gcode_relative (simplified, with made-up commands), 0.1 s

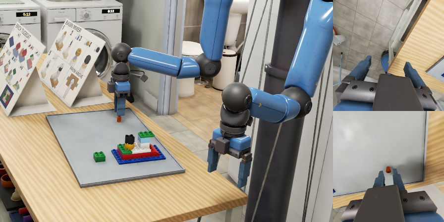R 328 -423 56, 0 0 -100, -40 -92 0, 26. L 495 230 130, 0 0 -100, 0 -100 0, 94. Base. Camera 1514 973 808, -67 -65 -38, -71 70 7

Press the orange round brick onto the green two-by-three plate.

G4 P0
